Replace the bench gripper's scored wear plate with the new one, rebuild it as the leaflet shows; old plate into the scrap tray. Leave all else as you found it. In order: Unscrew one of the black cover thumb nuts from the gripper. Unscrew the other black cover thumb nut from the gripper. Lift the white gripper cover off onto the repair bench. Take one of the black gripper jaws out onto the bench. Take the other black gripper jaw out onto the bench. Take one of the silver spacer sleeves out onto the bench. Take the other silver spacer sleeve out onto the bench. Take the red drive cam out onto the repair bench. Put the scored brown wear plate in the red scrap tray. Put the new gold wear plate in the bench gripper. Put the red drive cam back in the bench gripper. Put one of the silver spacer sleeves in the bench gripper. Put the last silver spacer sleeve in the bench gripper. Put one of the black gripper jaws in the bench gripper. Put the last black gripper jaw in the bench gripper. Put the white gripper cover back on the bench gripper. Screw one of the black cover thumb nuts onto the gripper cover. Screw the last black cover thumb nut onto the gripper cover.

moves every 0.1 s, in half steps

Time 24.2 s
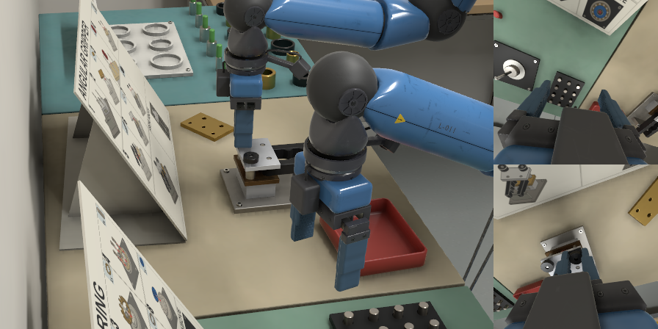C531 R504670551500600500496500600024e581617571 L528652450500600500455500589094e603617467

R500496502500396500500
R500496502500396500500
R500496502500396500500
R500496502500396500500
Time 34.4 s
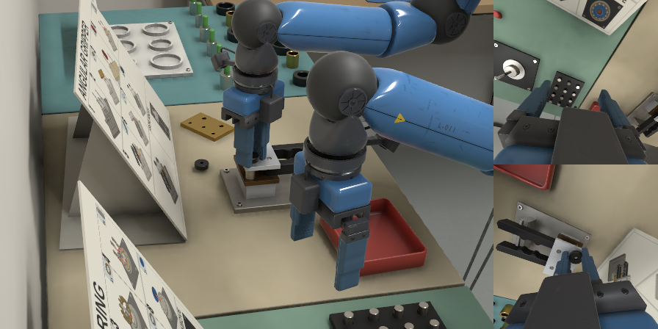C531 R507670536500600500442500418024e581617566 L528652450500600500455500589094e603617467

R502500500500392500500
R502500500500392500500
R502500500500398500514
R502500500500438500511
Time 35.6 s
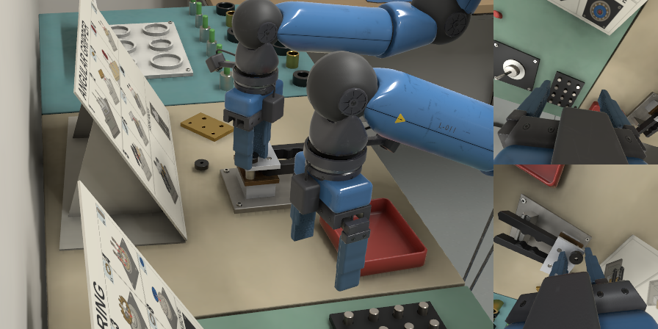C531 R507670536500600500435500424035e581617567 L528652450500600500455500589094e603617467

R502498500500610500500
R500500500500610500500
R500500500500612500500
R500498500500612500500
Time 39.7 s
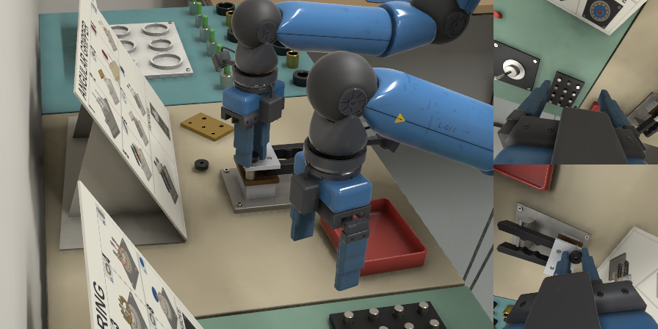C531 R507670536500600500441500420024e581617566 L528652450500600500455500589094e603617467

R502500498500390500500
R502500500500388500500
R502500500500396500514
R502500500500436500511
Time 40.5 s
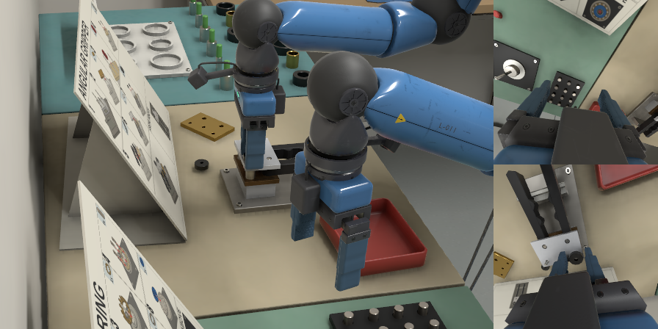C531 R508670536500600500510500401035e581617566 L528652450500600500455500589094e603617467

R500500500500590500500
R500500500500606500500
R500500500500610500500
R500498500500612500500
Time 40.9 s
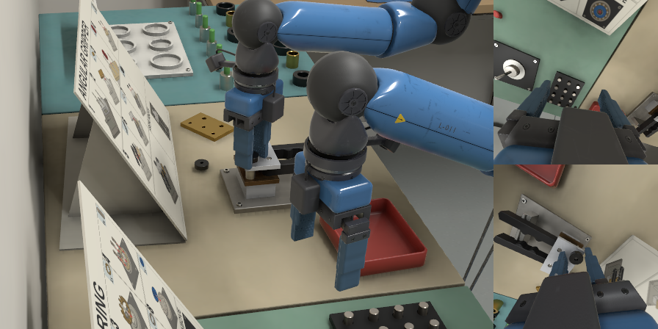C531 R507670536500600500435500424035e581617567 L528652450500600500455500589094e603617467

R500498500500612500500
R500500500500610500500
R500500500500610500500
R502500500500612500500
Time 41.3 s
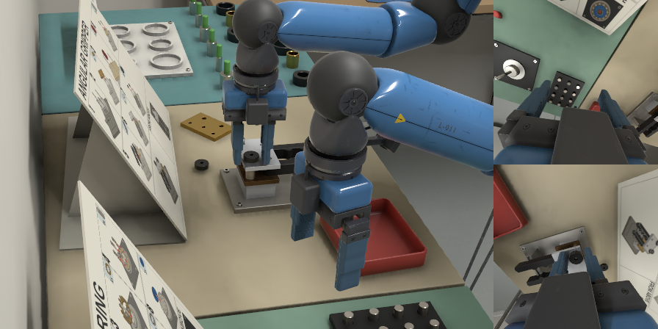C531 R507670536500600500400500499035e581617567 L528652450500600500455500589094e603617467

R502498500500612500500
R500498500500610500500
R500500500500610500500
R500500500500612500500
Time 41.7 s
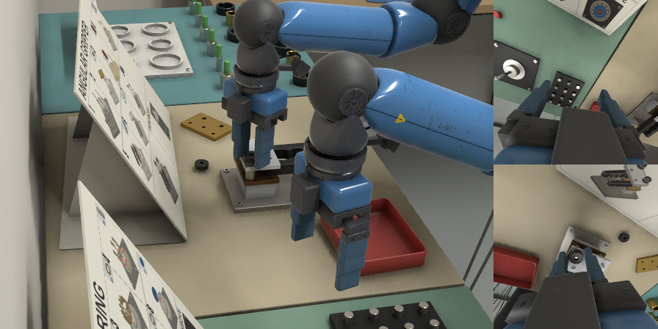C531 R508670536500600500434500575035e581617566 L528652450500600500455500589094e603617467

R500500500500612500500
R500500500500610500500
R500498500498610500500
R500498500498612500500
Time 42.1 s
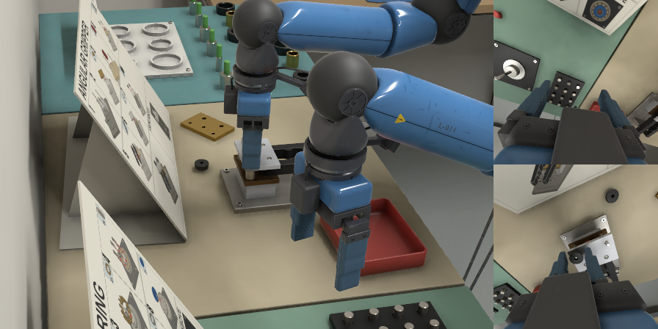C531 R507670536500600500514500599035e581617566 L528652450500600500455500589094e603617467

R502500500500612500500
R502500500500610500500
R500500500500610500500
R500500500500610500500
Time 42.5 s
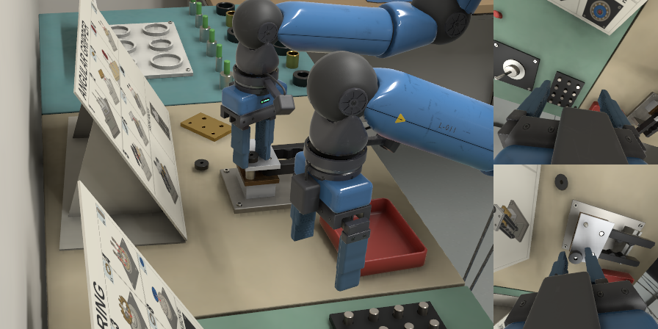C531 R508670536500600500578500563035e581617566 L528652450500600500455500589094e603617467

R500498500500604500465
R500498500500564500500
R500500500
R500500500500502500500
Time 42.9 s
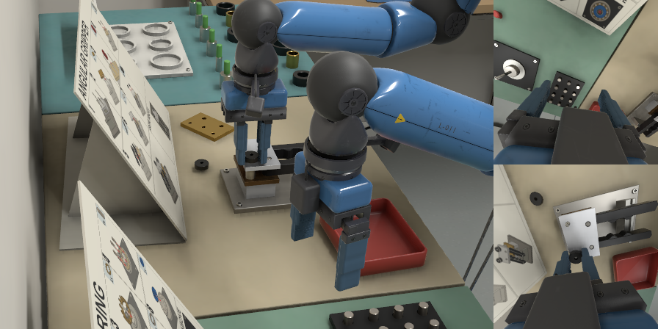C531 R507670536500600500598500518025e581617566 L528652450500600500455500589094e603617467

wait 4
R502502500
hold
hold
R502502500500454500500
R502502500500406500500
R502502500500390500500
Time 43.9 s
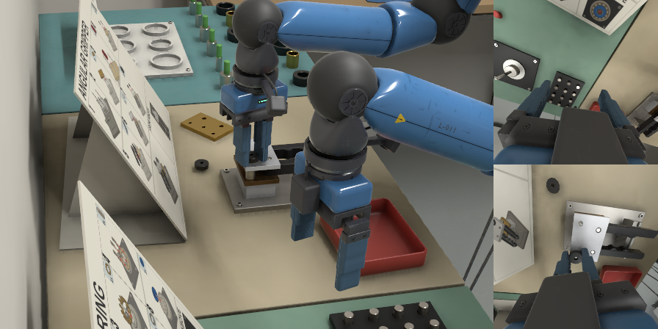C531 R507670536500600500580500560024e581617566 L528652450500600500455500589094e603617467

R502502500500388500500
R502502500500386500500
R502502500500386500500
R502502500500388500500
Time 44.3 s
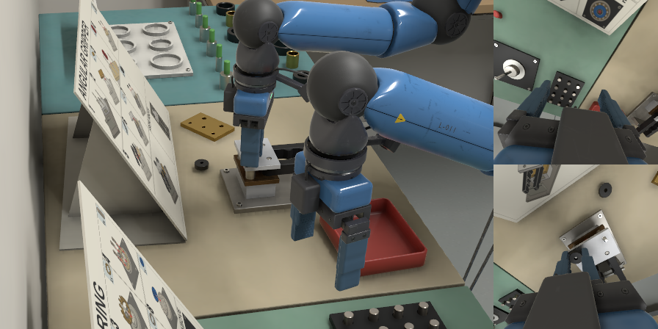C531 R507670536500600500507500600024e581617566 L528652450500600500455500589094e603617467

R502502500500388500500
R502502500500388500500
R502502500500388500500
R502502500502388500500
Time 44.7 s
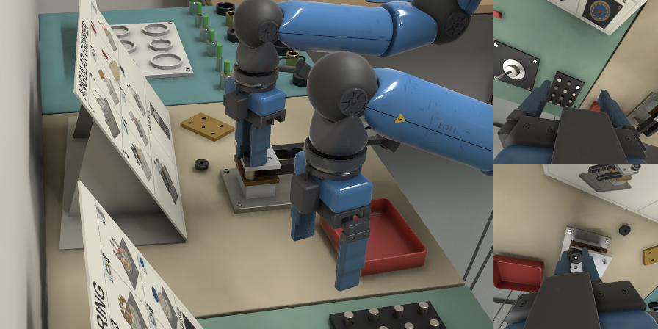C531 R507670536500600500430500571024e581617567 L528652450500600500455500589094e603617467

R502502500502386500500
R502502498500386500500
R502502498500388500500
R502502498500388500500
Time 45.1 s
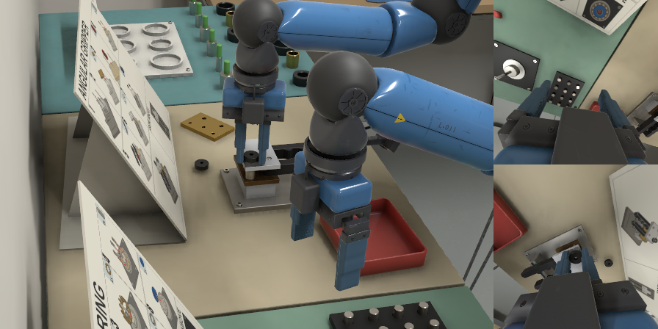C531 R507670536500600500400500504024e581617567 L528652450500600500455500589094e603617467

R502502498500386500500
R502502498502386500500
R502502498502388500500
R504502498500388500500
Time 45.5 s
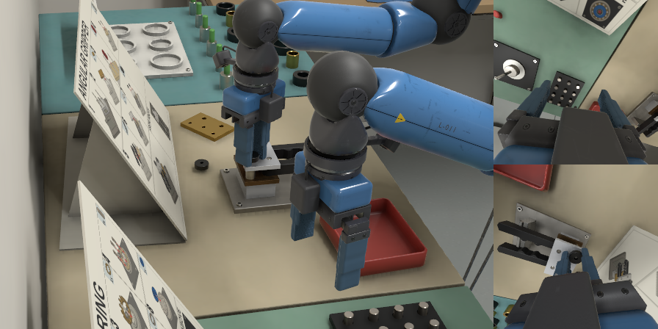C531 R507670536499600500432500427024e581617566 L528652450500600500455500589094e603617467

R504502500500388498500
R504502500500386498500
R504502500500394500514
R504502500500434500511
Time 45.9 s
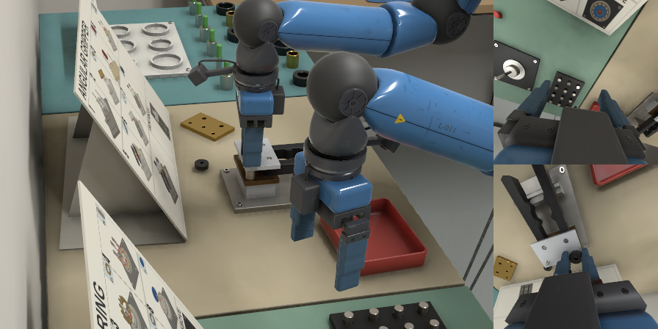C531 R507670536499600500514500401024e581617567 L528652450500600500455500589094e603617467

hold
hold
hold
hold
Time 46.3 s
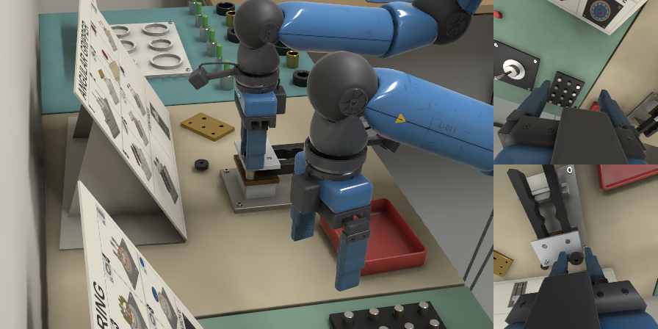C531 R508670536500600500518500402035e582617567 L528652450500600500455500589094e603617467

R500498500500508500500
R500500500500546500500
R500500500500588500500
R500500500500608500500
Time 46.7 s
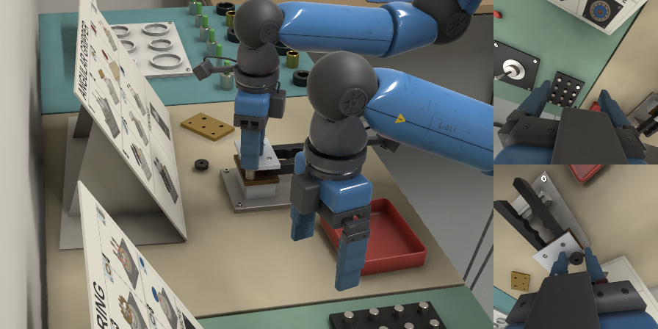C531 R508670536500600500472500404035e582617567 L528652450500600500455500589094e603617467

R500498500500610500500
R500498500500610500500
R500500500500610500500
R500500500500612500500
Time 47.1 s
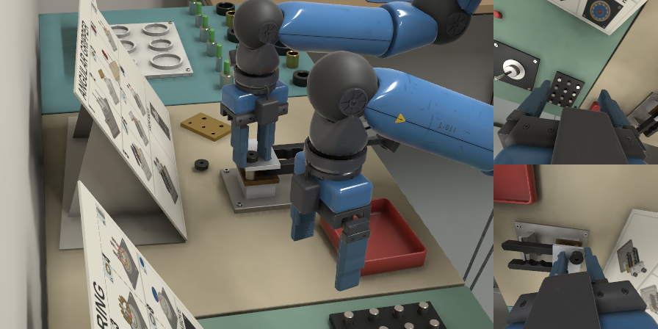C531 R508670536500600500409500458035e581617567 L528652450500600500455500589094e603617467

R500500500500612500500
R500500500500612500500
R500500500500610500500
R502498500500610500500
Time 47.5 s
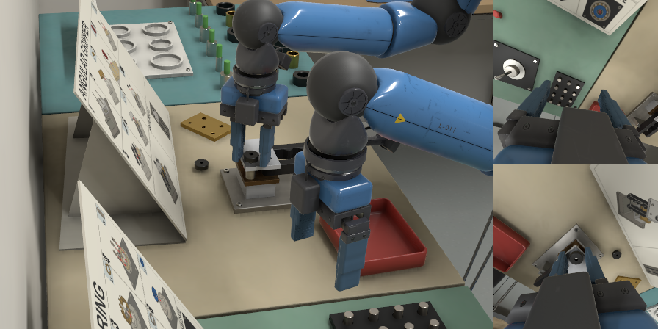C531 R507670536500600500409500541035e581617566 L528652450500600500455500589094e603617467

R502498500500610500500
R500500500498610500500
R500500500498612500500
R500500500500612500500
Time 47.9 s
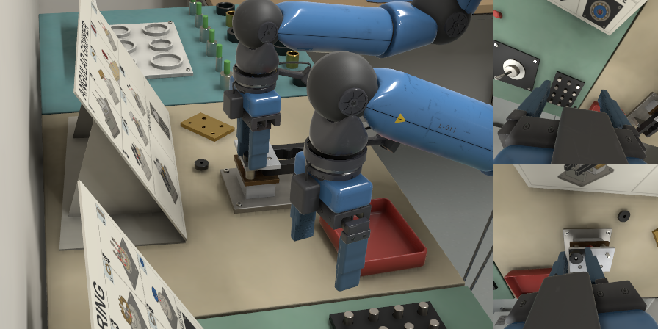C531 R508670536500600500462500592035e581617567 L528652450500600500455500589094e603617467

R500500500500610500500
R500500500500610500500
R502500500500610500500
R502498500500610500500
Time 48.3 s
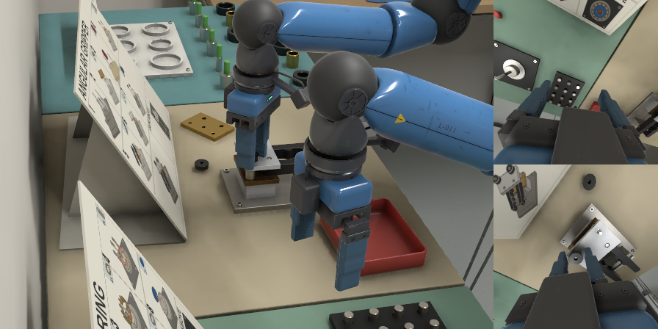C531 R508670536500600500544500590035e581617566 L528652450500600500455500589094e603617467

R500498500500612500500
R500500500500612500500
R500500500500602500465
R500500500500562502500
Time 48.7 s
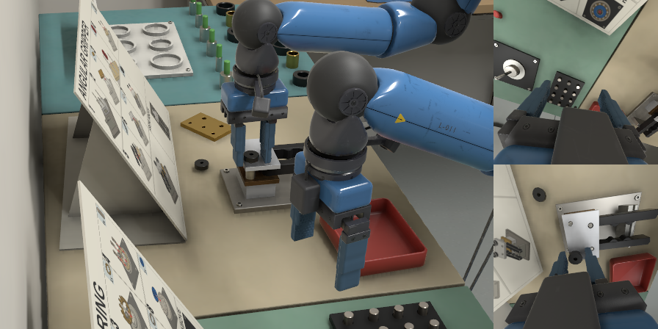C531 R508670536500600500598500522035e581617566 L528652450500600500455500589094e603617467

R500498500500522502500
hold
hold
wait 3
R502498500500454498500
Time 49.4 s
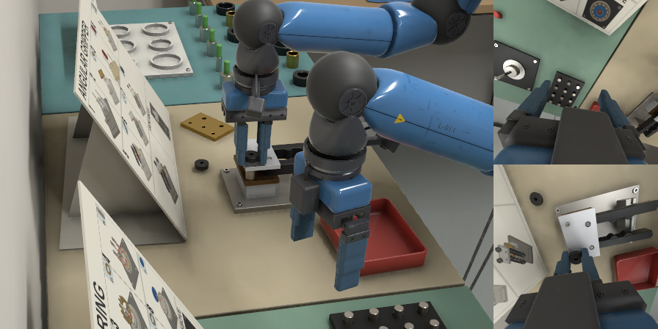C531 R507670536499600500598501518024e581617566 L528652450500600500455500589094e603617467

R502498500500410498500
R502498500500398500500
R502498500500398500500
R502498500500396500500
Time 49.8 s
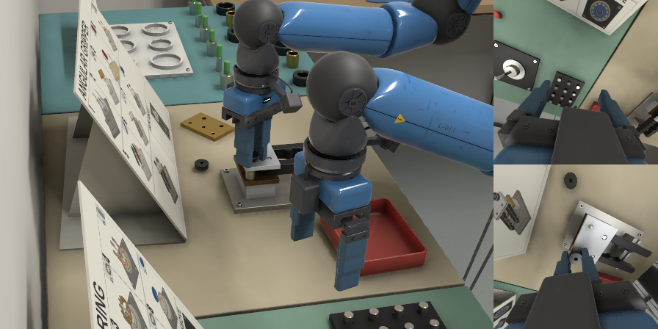C531 R507670536499600500568501573024e581617567 L528652450500600500455500589094e603617467

R502498500500396500500
R502498500502396500500
R502498500502396500500
R502498500500396500500
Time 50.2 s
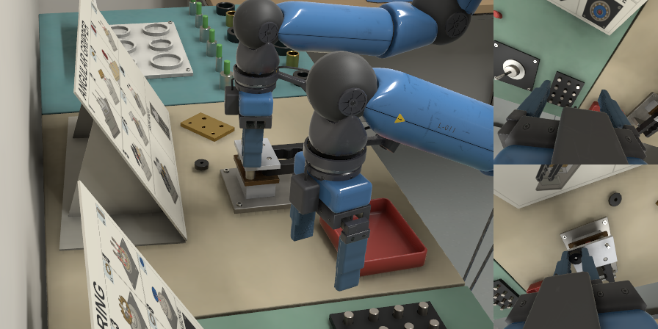C531 R507670536499600500485500599024e582617567 L528652450500600500455500589094e603617467

R502498500502396500500
R502498500502398500500
R502498500500396500500
R502500500500396500500
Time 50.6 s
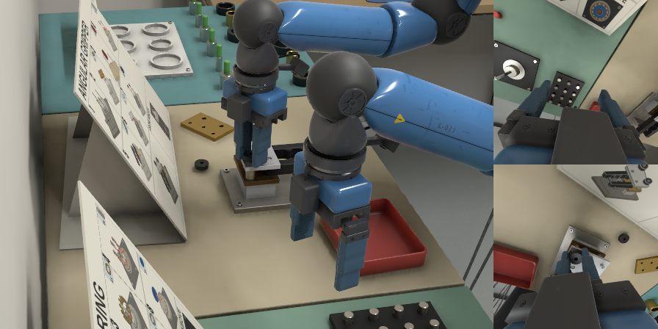C531 R507670536500600500419500558024e582617567 L528652450500600500455500589094e603617467

R502500498502396500500
R502500498502396500500
R502498498500396500500
R502498498500396500500
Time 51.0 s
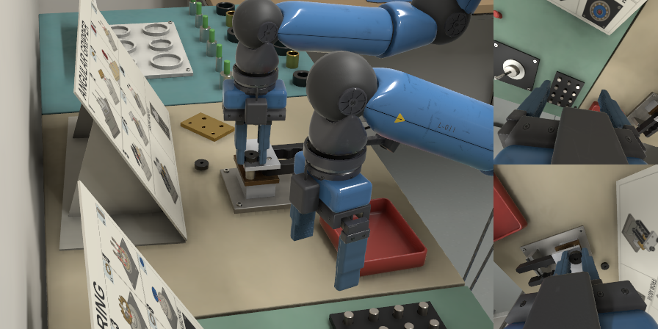C531 R507670536500600500402500482024e581617566 L528652450500600500455500589094e603617467

R502498498500396500500
R502498498500396500500 L502498500
R504500498500396500500
R504500500500396500500
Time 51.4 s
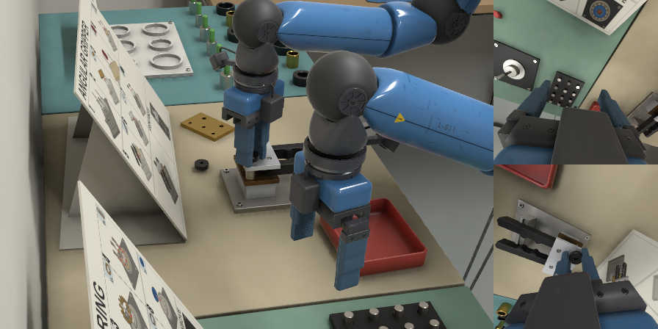C531 R507670536499600500444500417024e581617567 L528652450500600500455500589094e603617467

R504498500500404500500
R502496500500442500500
R502494500500480498500
R502494500
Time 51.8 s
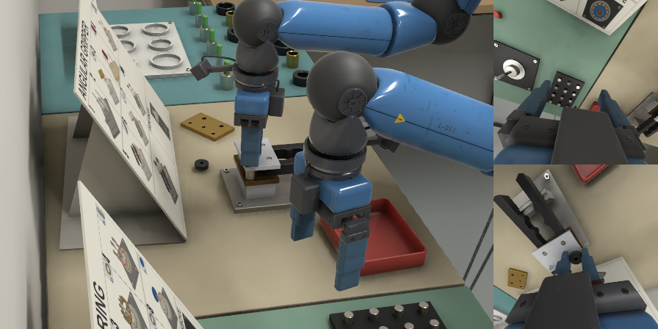C531 R507669536500600500488500401024e581617566 L528652450500600500455500589094e603617467

hold
R502498500
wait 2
R502502500
R502504500
R502504500
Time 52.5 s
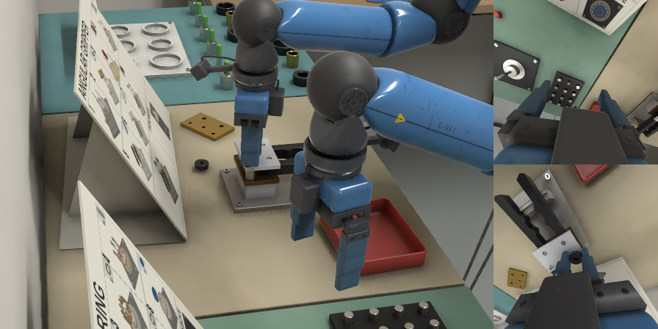C531 R507670536500600500488500401024e581617566 L528652450500600500455500589094e603617467

hold
hold
hold
R502500500500466500500
R502500500500438500514
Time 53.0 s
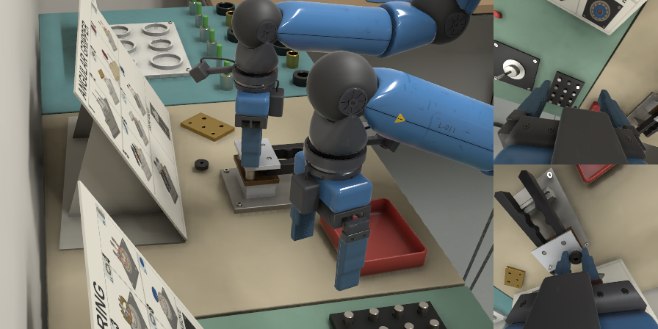C531 R507670536500600500491500400024e581617566 L528652450500600500455500589094e603617467

R502500500500456500511
hold
R502500500500498500500
hold
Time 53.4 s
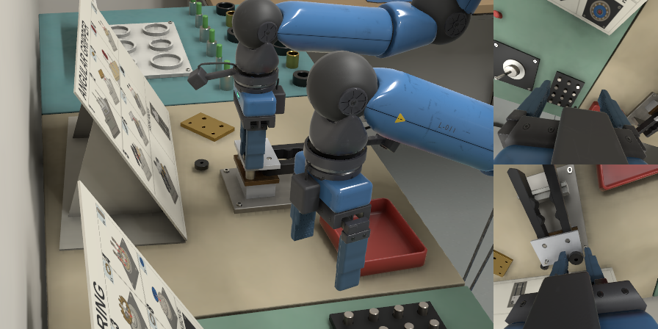C531 R508670536500600500518500402034e581617567 L528652450500600500455500589094e603617467

R500498500
R500498500500506500500
R500498500500538500500
R500498500500574500500
